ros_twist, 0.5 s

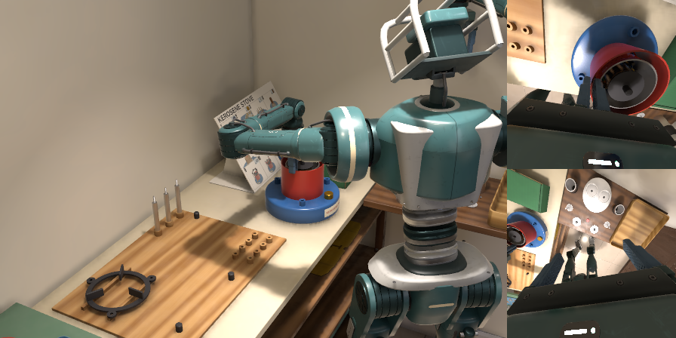R 524 -242 517, 0 0 -100, 0 -100 0, 110. L 479 261 174, 1 -1 -100, 81 -59 2, 7. Base. Camera -1281 575 1101, 88 -9 -46, -12 -99 -3

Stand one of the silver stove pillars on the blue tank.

right_twist: {linear: {x: 0.000, y: 0.000, z: 0.000}, angular: {x: 0.00, y: 0.00, z: 0.00}}
right_gripper: {position: 0.110}
left_twist: {linear: {x: 0.014, y: 0.141, z: 0.042}, angular: {x: 0.10, y: -0.06, z: 0.00}}
left_gripper: {position: 0.008}
cmd_vel: {linear: {x: 0.000, y: 0.000}, angular: {z: 0.000}}
